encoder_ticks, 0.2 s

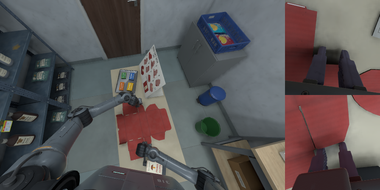R joints -4 21 -74 99 -9 -93 64, 103 -59 19, -2 -27 -96, 34 -91 25, 24. L joints 35 22 -70 71 -43 -37 -52, 467 79 22, 20 -18 -96, 37 -90 25, 24. Torso joints 652. Base. Head 9 69. Camera 215 8 919, 36 5 -93, 15 -99 0
2007,2286,1206,3174,1942,986,2781,24,2447,2304,1253,2851,1559,1623,1458,24,652,0,0,2048,2146,2830

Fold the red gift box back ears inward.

2003,2301,1218,3215,1943,984,2777,24,2451,2302,1269,2872,1505,1604,1495,24,652,0,0,2048,2145,2830
